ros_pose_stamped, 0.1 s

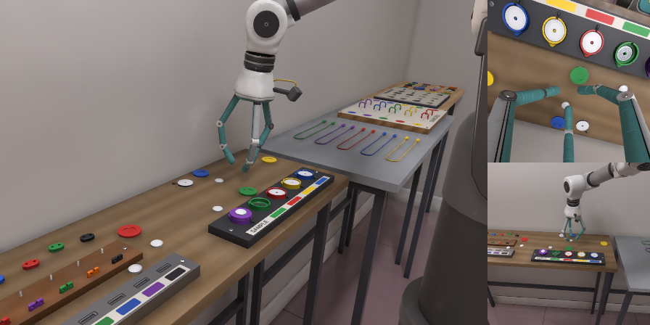R 477 -356 61, 11 0 -99, 22 97 3, 35, tips 0 -24 200, 20 12 200, -20 12 199. Base. Camera 21 338 374, 51 -78 -35, -82 -56 6
pose: {position: {x: 0.4765, y: -0.3559, z: 0.0612}, orientation: {x: 0.114, y: 0.992, z: 0.006, w: 0.057}}
gripper: {position: 0.0345}
thumb: {thumb_x: 0.0000, thumb_y: -0.0237, thumb_z: 0.1997}
index: {index_x: 0.0205, index_y: 0.0120, index_z: 0.1998}
middle: {middle_x: -0.0205, middle_y: 0.0116, middle_z: 0.1994}
base: {forward: 0.0000, left: 0.0000, turn_left: 0.000}

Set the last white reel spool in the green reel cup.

pose: {position: {x: 0.5395, y: -0.3191, z: 0.0622}, orientation: {x: -0.085, y: 0.992, z: -0.009, w: 0.097}}
thumb: {thumb_x: 0.0000, thumb_y: -0.0243, thumb_z: 0.1996}
index: {index_x: 0.0204, index_y: 0.0119, index_z: 0.2000}
middle: {middle_x: -0.0209, middle_y: 0.0122, middle_z: 0.1993}
base: {forward: 0.0001, left: -0.0001, turn_left: 0.000}
